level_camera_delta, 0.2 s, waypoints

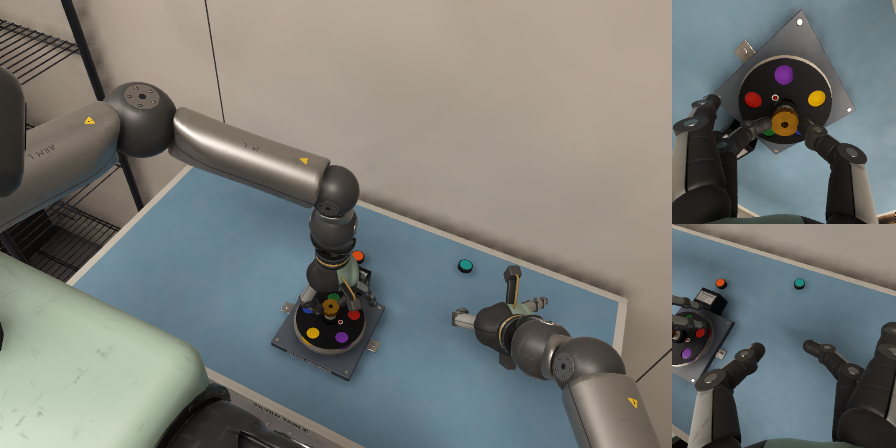R 281 766 479, -3 73 68, 100 1 3, 44, tips 0 -32 145, 23 102 130, 0 30 147, -23 102 129. L 20 845 544, 1 100 0, -93 1 -38, 27, tips 0 24 145, 23 -78 145, 0 -21 146, -23 -83 144. Base. Camera 929, 3 75 66, 100 -4 0

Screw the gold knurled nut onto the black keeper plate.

R500500500500500500499t500500500i500501499m500500500r500501499 L500504499500500500485t500488497i500500500m500518494r500500500 B500500500
